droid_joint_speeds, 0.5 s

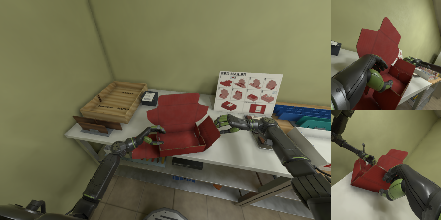R joints 50 35 -40 48 133 -88 -94, 534 -198 100, 1 70 -71, 1 71 70, 26, tips 15 26 125, 21 67 125, 4 67 126, -12 68 122, -28 70 109. L joints -3 17 -2 102 105 -48 -24, 440 93 88, 8 -96 -26, -89 5 -46, 39, tips 17 -22 124, 21 -76 125, 4 -76 125, -13 -77 122, -26 -78 109. Torso joints 454. Base. Camera 104 14 581, 74 14 -66, 18 -98 0

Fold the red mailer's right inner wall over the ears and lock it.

[0.04, -0.12, -0.13, 0.29, -0.07, 0.13, 0.07, 0.72, 0.000, 0.000, 0.000, 0.000, 0.000, 0.000, 0.000, 0.000, 0.000, 0.000, 0.000, 0.000, 0.000, 0.000, 0.000, 0.00, 0.00, 0.00, 0.01, 0.00, 0.00, 0.01, 0.47, -0.005, 0.008, 0.000, 0.000, 0.000, 0.000, 0.000, 0.000, 0.000, 0.000, 0.000, 0.000, -0.002, 0.000, -0.001, -0.003, 0.000, 0.000, 0.000]
